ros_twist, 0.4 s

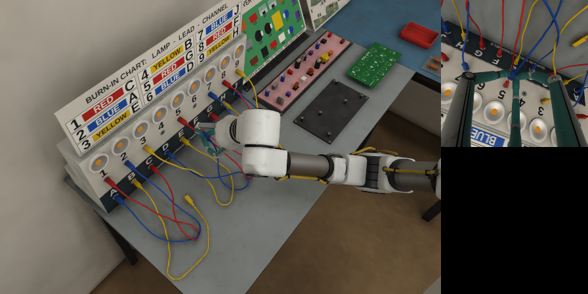R 635 -204 165, 63 -16 -76, 24 97 0, 6, tips 0 -14 199, 4 6 197, -4 6 198. Base. Camera 265 264 957, 32 -48 -82, -82 -57 1

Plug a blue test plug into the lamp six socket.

twist: {linear: {x: 0.088, y: -0.143, z: -0.026}, angular: {x: 0.02, y: 0.06, z: 0.25}}
gripper: {position: 0.012}
thumb: {thumb_x: 0.000, thumb_y: 0.000, thumb_z: 0.000}
index: {index_x: 0.000, index_y: 0.000, index_z: 0.000}
middle: {middle_x: 0.000, middle_y: 0.000, middle_z: 0.000}
cmd_vel: {linear: {x: 0.000, y: 0.000}, angular: {z: 0.000}}
